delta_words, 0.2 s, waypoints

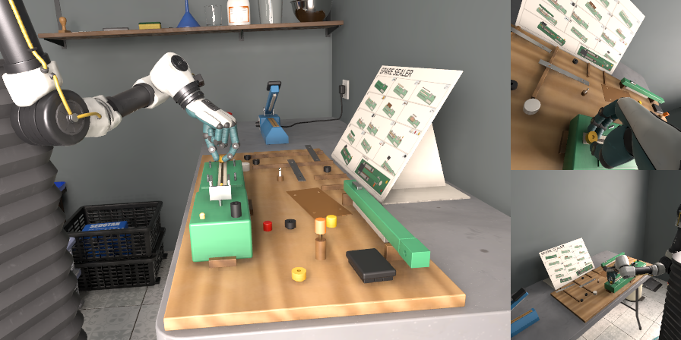R -89 227 955, 0 100 0, 95 0 -31, 7, tips 8 36 123, 24 59 124, 7 57 124, -10 40 58, -21 40 53. Base. Camera 315, -1 27 96, 100 5 0

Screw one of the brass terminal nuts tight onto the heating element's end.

R up 1 away 1 cw 15 close 7t515528488i497487495m498487493r500500499l501500500 B500500500
